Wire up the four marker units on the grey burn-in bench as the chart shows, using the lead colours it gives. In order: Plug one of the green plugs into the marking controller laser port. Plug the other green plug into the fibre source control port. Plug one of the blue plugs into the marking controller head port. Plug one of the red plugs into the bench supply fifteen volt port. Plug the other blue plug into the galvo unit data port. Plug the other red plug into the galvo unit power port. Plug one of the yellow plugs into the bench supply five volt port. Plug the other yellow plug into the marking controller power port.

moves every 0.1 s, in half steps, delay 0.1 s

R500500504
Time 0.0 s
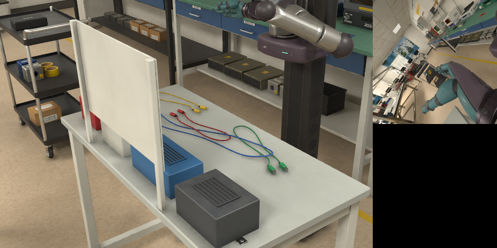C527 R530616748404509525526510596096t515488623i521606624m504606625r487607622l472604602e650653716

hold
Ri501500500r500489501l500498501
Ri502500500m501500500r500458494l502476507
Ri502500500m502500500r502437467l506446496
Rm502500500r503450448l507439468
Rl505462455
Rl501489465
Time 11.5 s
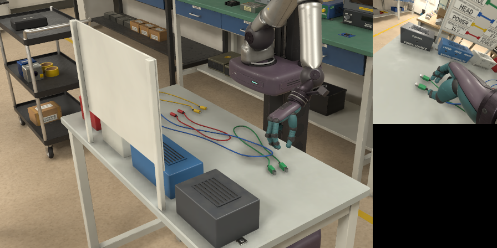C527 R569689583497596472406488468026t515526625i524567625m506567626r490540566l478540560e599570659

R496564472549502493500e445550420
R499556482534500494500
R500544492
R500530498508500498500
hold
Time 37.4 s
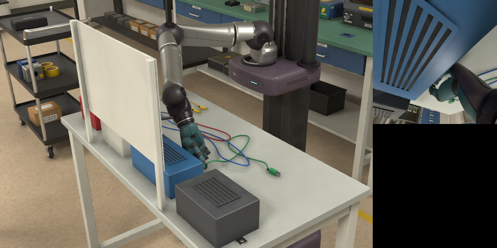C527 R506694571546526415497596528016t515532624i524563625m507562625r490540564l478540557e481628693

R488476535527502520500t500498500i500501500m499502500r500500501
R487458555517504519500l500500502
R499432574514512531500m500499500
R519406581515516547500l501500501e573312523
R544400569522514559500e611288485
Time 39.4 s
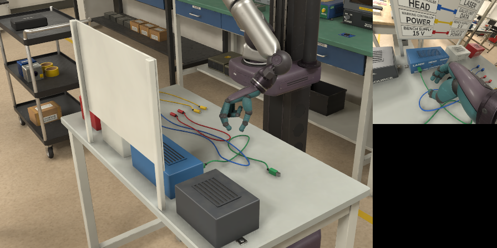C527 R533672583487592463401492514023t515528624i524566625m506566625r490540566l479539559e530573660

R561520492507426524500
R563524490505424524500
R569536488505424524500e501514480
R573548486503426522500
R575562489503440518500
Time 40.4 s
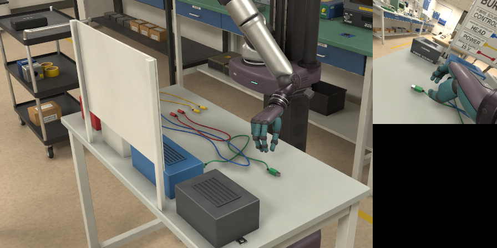C527 R557688578494592460424470442023t515528624i524566625m506566625r490540566l479539559e534581648

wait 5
R500496502
hold
hold
R500498504
hold
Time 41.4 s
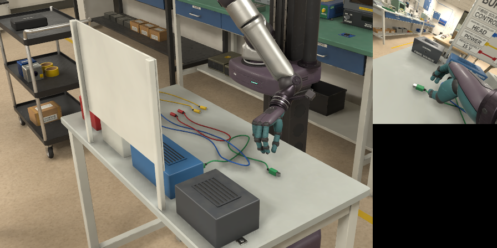C527 R558689578495592460424471442023t515528624i524566625m506566625r490540566l479539559e534582647

hold
R501510490510498501500
R501524476518496501500
R502542464526496500500
R502554462528496500500
R502556472522498499500
R501552482516498499500
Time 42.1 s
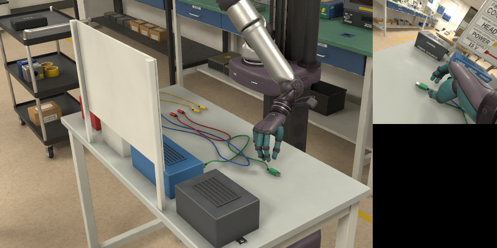C527 R558695574495596471425478438023t515528624i524566625m506566625r490540566l479539559e535585644

R502540492
R500526498
R500514500
hold
hold
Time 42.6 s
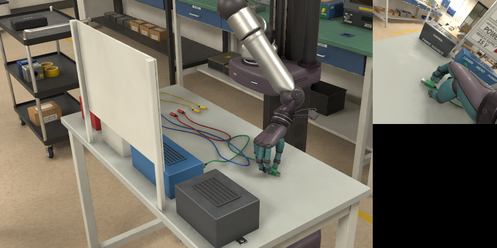C527 R558702571496598478426483436022t515528624i524566625m506566625r490540566l479539559e535591640

Rt501499501
hold
hold
R498504502
R498502502t501498501
hold
hold
R500502504t502498500
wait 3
Rt500504500i500496500m500496500
hold
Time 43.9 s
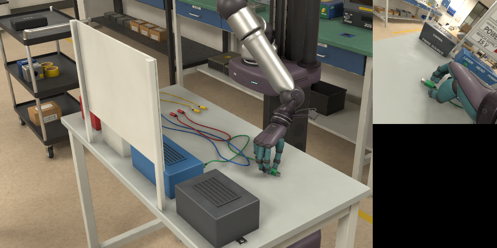C527 R558702571496598478426483436023t515528624i524566625m506566625r490540566l479539559e535591640

Rt500504500i500496500m500495500
Rt500504500i500496500m500495500
Ri500496500m500495500
Rt500503500i500496500m500495500
Rt500499500i499500500m500495500
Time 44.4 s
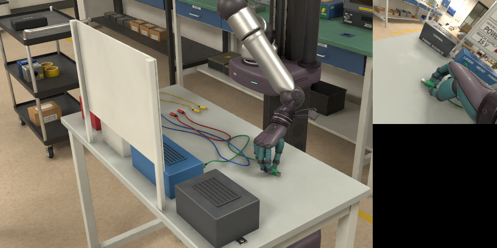C527 R558702571496598478425483436011t515533624i524560625m506558625r490540566l479539559e535591640

Rt500501500i499499500m500499500
Rt501510497i499495498m499496497r500500499l500500499
Rt502521492i498490496m499492495r500500497l500500497
Rt503526489i498487495m499489494
Rm499489494r500500497l501500497
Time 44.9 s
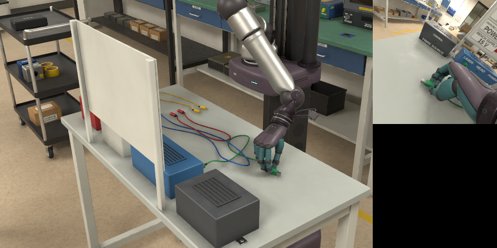C527 R558702571496598478425483436006t516535624i523558625m506556625r490540564l479540558e535591640

R500484502r500500497
R500460502498502500500l500500498
R500426498496510498500i497487495r500500497l500500498e500460530
R498396492492524494500e504448538
R499392484487540489500t503524490m500488494r500501497l500501498
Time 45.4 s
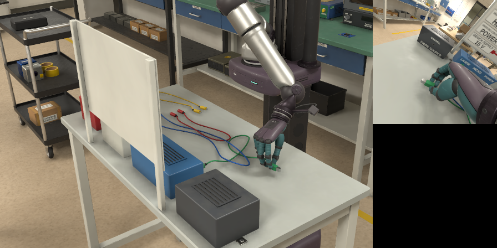C527 R558696571496597477424482438006t515536623i523558625m505555624r491540560l479540554e535588642

R497408478481554483500
R495436476479562481500
R496460472479566479500r499501499l500501498
R496476472481568479500
R496484472481570479500
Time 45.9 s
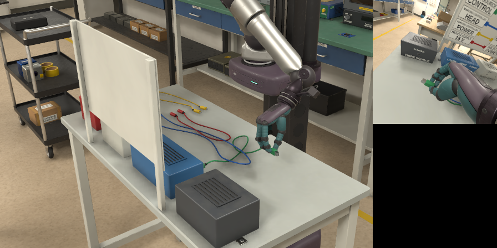C527 R557681566497594467405487473006t515536623i523558625m505555624r490541557l478541552e537582645

R496486472483570477500t503525490r500501499
R496488472486570475500
R496490470488568473500
R496492470490568471500
R496494470490566469500
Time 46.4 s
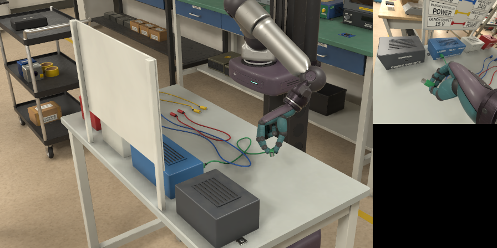C527 R556679559494591459402503521006t515536624i523559625m505555624r490542556l478541551e540589639

R494496470486562465500
R492498471480558461500
R491500475473554458500
R491502477465548456500
R493504480459542455500
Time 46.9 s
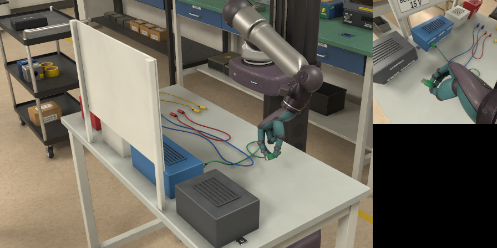C527 R555678552498586450423531556006t515536624i523559625m505555624r490542556l478541551e539595636

R493506482455536455500
R495508484451532455500
R495510484447528457500
R493512482445526457500
R487516477442526458500
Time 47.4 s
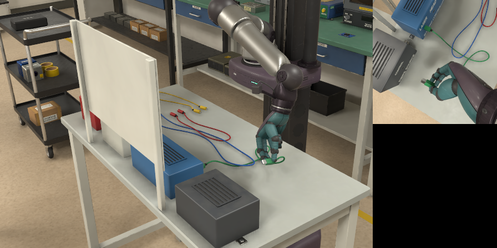C527 R554680547506565424452568555006t515536624i523559625m505555624r490542556l478541551e528594641

R482522469442524458500
R472530460448522461500
R467536454458516467500e464542500
R465536456471512478500
R468530464483506489500
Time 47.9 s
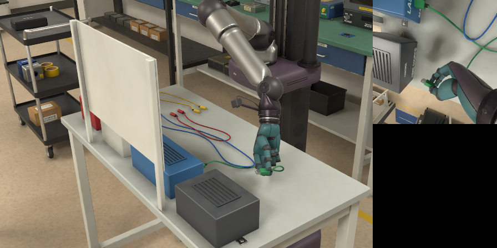C527 R549684538505533406480593532006t515536624i523559625m505555624r490542556l478541551e519597646

R477520477
R487508489496500498500
hold
hold
hold
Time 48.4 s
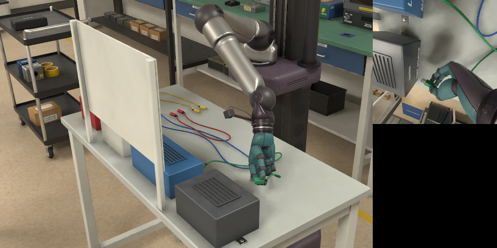C527 R545687534505528404484595527006t515536624i523559625m505555624r490542556l478541551e517602644

hold
hold
R490508499498490496500
R476518497497478490500
R460528496495466486500
R452532493493458482500
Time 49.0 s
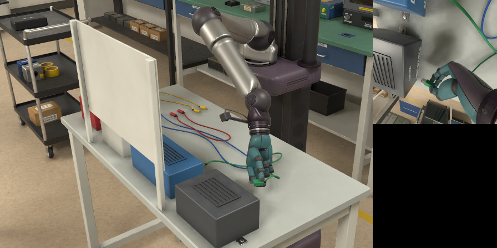C527 R544689533511527404486596526006t515536624i523559625m505555624r490542556l478541551e514604645

R454530493491458481500
R460524494491464483500
R470516496493472488500
R480510499495480492500
R488506501
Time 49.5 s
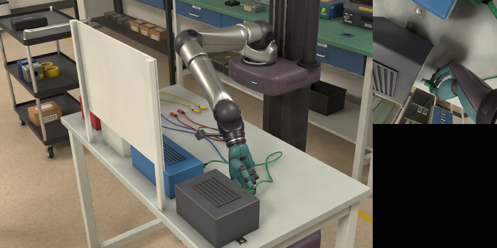C527 R537694532537521409491598519006t515536624i523559625m505555624r490542556l478541551e499625654

hold
hold
hold
hold
R496496498502498500500
R492496496504496500500
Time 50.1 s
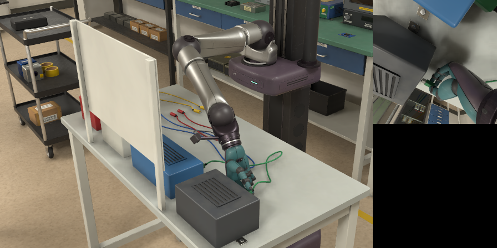C527 R536695532540519411492598517006t515536624i523559625m505555624r490542556l478541551e497631655

R488496493
R488498495
R488498495
R488496493
hold
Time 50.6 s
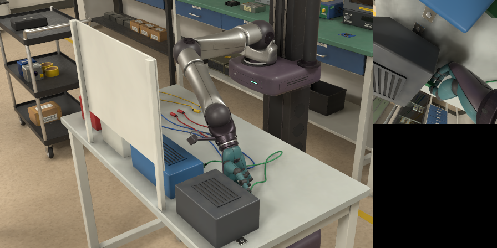C527 R534695530542521412492598519006t515536624i523559625m505555624r490542556l478541551e497633655

hold
hold
hold
R490496497t503528487i498484494m500487493r500501499
R484496495m500486493
R479496491
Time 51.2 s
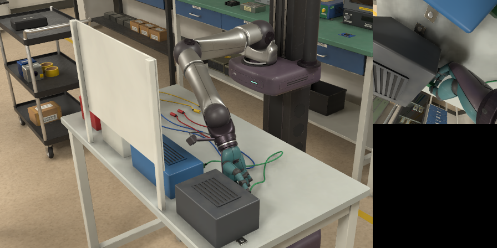C527 R534695530543521412492598519005t515536624i524559625m506555624r490542556l478541551e498634654

R475494488t503529487
R475494488
R473492486
R473492488
hold
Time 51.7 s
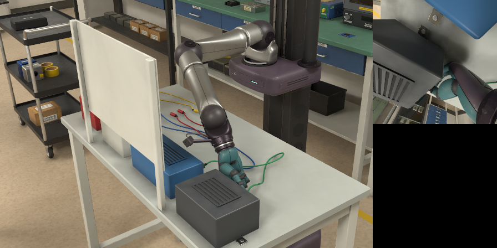C527 R532695529543521412492598520005t515537624i524558625m506555625r490543556l478541551e498636654

hold
hold
R490494497
R498494504
R504494506
R505494508
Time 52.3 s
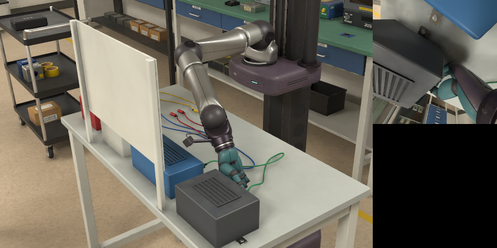C527 R532695529543521412492598520005t515537624i524559625m506555625r490543556l478541551e498636654

hold
R504496506
hold
Ri496483493
hold
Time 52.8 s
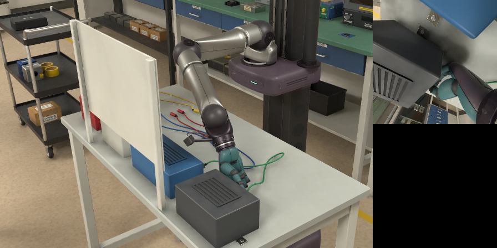C527 R532695529542521412492598519005t516537624i524559626m507555625r490543556l478541551e497634654

hold
R504496506t502526488i498485494m498487493r500500501l500500501
R504494506502500500500t501513495i500493497m499496497r500498503l501498502
R504492506510500505500t499497500i500503499m500507500r500498506l501498505
R504490506517500511500t499491501i500506500m501510501r500498508l501498507
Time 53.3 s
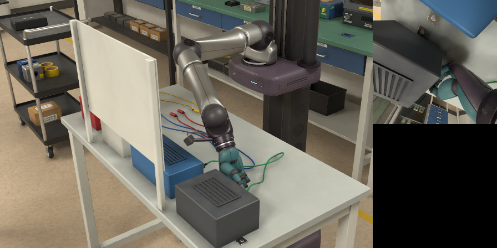C527 R532694529542521412492598519007t516537624i524560626m506556625r490541558l479540552e497634654

R501488510525500518500t498490501i499506500m501510501r500499507
R497480520531500522500i500505500m500505501
R495454552529506524500t500498500i500501500m500501500l500500502
R499424586526512528500
R511398607530522536500
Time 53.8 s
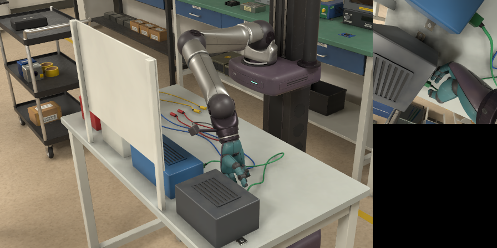C527 R532691533537541417480591536024t515527624i524567625m506566626r490540566l479539559e502625651

R525390612535530542500
R517400615548538541500
R494420622554544533500
R464442634561548524500
R443460641561550514500
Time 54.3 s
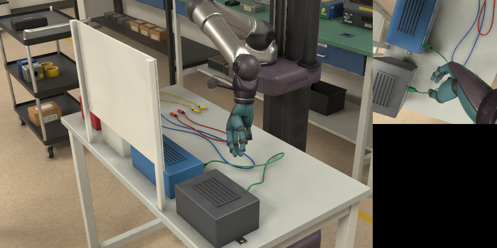C527 R532674556506569427471571564023t515528624i524566626m506566625r490540566l479539560e510595655

R431474646558550508500
R425482648552548503500
R421490649542544501500
R421496651532542498500
R418500653522540497500
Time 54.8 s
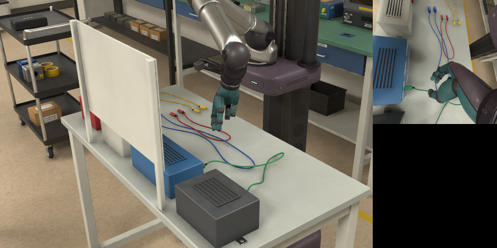C527 R517670586483589457494542591023t515528624i524566626m506566625r490540566l479539560e511586662

R418504655514538497500
R418508655508536498500
R420510655504534498500
R420514653502534500500
R420518653502532500500
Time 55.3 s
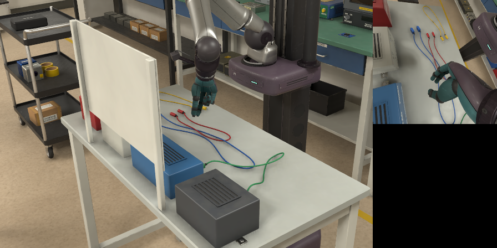C527 R500671616475592470517535592023t515528624i524566626m506566625r490540566l479539560e506579682

R420522653502532502500
R420526653502530504500
R421532651502530504500
R421536649502528504500
R423544648504528502500
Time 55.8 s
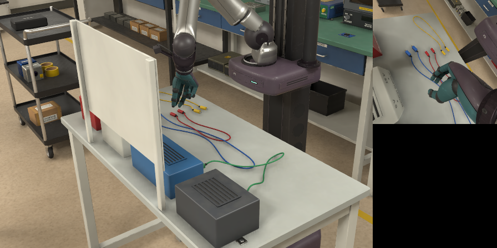C527 R485676643469592476534535587023t515528624i524566626m506566625r490540566l479539560e506573703

R425548644506526502500
R434548628508522500500
R445544607508518500500
R459534578506512500500
R473522552504508500500
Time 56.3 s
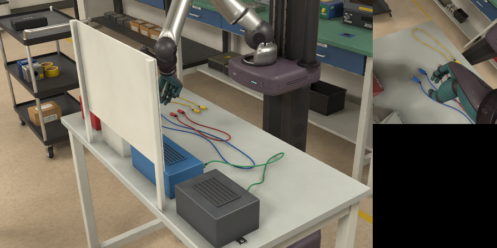C527 R470686672464592485549532581023t515528624i524566626m506566625r490540566l479539560e506574716

R486512529
hold
hold
hold
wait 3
R502500500
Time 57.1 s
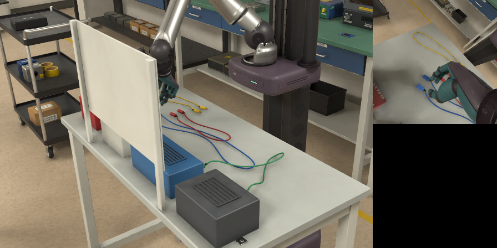C527 R467688677464592488551531580023t515528624i524566626m506566625r490540566l479539560e505576718

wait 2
R490504495517504485500
R481510489532508470500
R471520484545512457500
R467528482549512451500
R467536484551512449500
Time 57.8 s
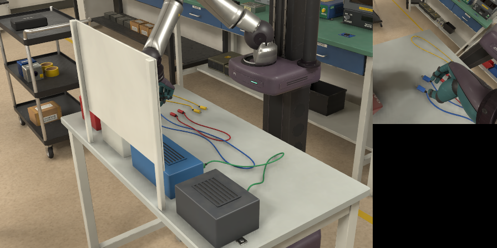C527 R464690676479598504558509581023t515528624i524566626m506566625r490540566l479539560e498583712

R469542484551512451500
R477548487543510459500
R483550491534508470500e473606410
R490542495521504481500e486576435
R496532498e495546458
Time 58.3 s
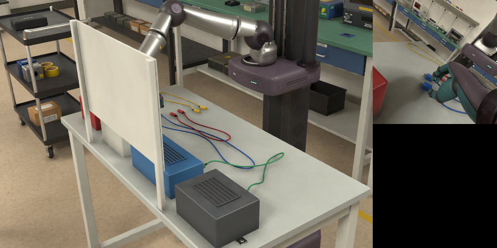C527 R460699674509594533560468573023t515528624i524566626m506566625r490540566l479539560e486607693

hold
R500508502
hold
R500504502500500500500
hold
Rt500498501
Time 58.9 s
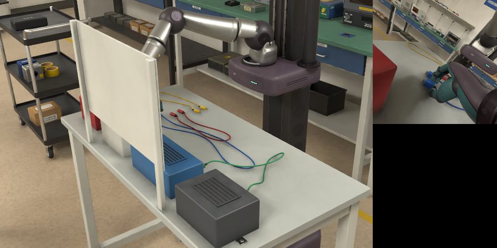C527 R460701674512592536559464572022t515529624i524566626m506566625r490540566l479539560e485613688

R502502504
Rt500496501
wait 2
Rt500504500i500495500m500495500
hold
Rt500504500i500494500m500495500
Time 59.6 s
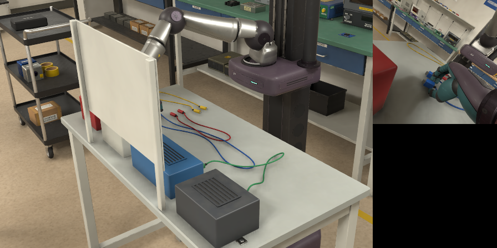C527 R460701674512592536559464572017t515531624i524564626m506563626r490540566l479539560e485613687

Rt500504500i500494500m500494500
Rt500499500i500498500
Ri500500499m500494500
Rm500494500
Rt500503499i500496499m500498499
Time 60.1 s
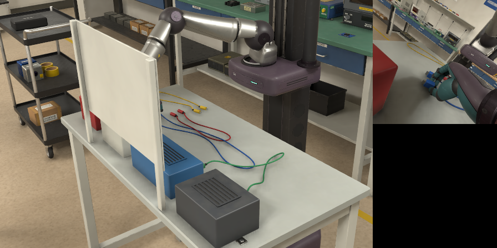C527 R460702674512592536559464572010t515533624i524560625m506556626r490540566l479539560e485613688

Rt501511497i499492499m500496497r500501498l500501498
Rt501518494i498490497m499493495r500500497l500500497
R504488498t502520493i498490496m499491495l501500497
R506464494496498502500i498489496r500500497l501500497
R517436481486492505500r500500497
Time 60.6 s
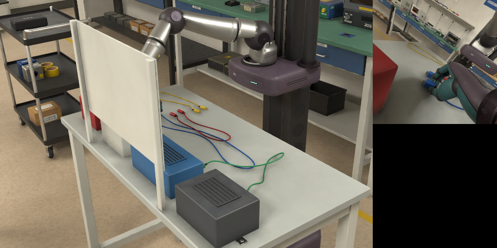C527 R460701674512592536559464572007t515534624i524557625m506555625r490540563l479539557e485613688

R534416462469486510500r500500497l500500498
R552414441455478513500r500500497l500500498
R563426426445474515500
R567444420439470516500t502520493r500501497l500501498
R569460416437470516500
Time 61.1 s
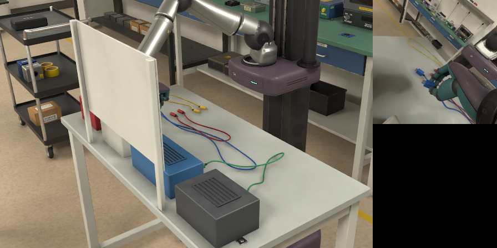C527 R467687663501599514551488585007t515534624i524557625m506555625r491540559l479539553e491595694

R571470416437470518500
R571478416437470518500m499491496r499501499l500501499
R569486416437470518500
R567492416435470516500
R567496414435470516500r500502499l500501499
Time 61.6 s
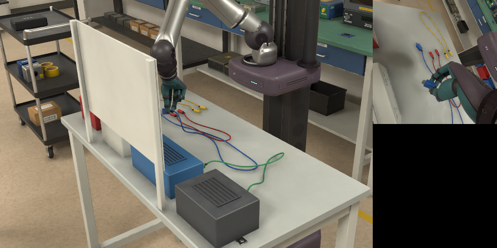C527 R480682645490595470531531590006t515535624i524557625m505555625r490541557l478541552e501579704

R568498412435468516500
R568502410435468518500
R566504406435468518500
R564508402435470518500
R563510396435470518500
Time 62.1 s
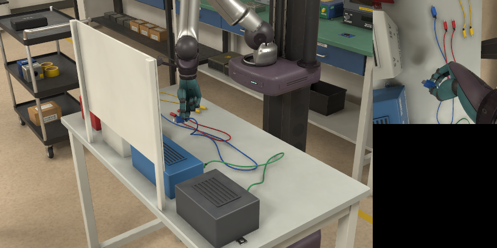C527 R493682625491572431507570571006t515535624i524557625m505555625r490543556l478542551e505575711

R558512397441472516500
R550514407451476513500
R541514418461482510500
R533516428467484508500e534478400
R526518433474486506500e515498415
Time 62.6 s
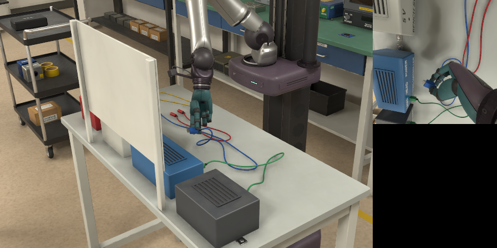C527 R503683605499542409489590542006t515535624i524557625m505555625r490543556l478542551e506574703

R522520435480488505500e475534448
R516518443486492503500e447560479
R509516452490496501500e447560489
R502510468e465542490
R501506482496500502500e482522493
